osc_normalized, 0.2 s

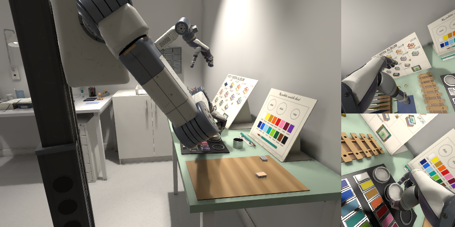R 516 32 37, 0 1 -100, 99 15 0, 31, tips 15 15 124, 14 78 125, 6 45 62, -10 42 57, -22 42 51. L 569 258 348, 0 0 -100, -100 0 0, 96, tips 15 12 123, 21 -106 124, 4 -106 125, -13 -107 122, -28 -104 102. Base. Camera 36 -726 398, 32 91 -28, 94 -34 -3

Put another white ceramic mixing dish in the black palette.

[0.007, 0.005, -0.024, 0.000, 0.000, 0.000, 0.66, 0.000, 0.000, 0.000, 0.000, 0.000, 0.000, 0.000, 0.000, 0.000, 0.000, 0.000, 0.000, 0.000, 0.000, 0.000, 0.000, 0.000, 0.000, 0.000, 0.000, 0.000, -1.00, 0.000, 0.000, 0.000, 0.000, 0.000, 0.000, 0.000, 0.000, 0.000, 0.000, 0.000, 0.000, 0.000, 0.000, 0.000, 0.000, 0.000, 0.000]
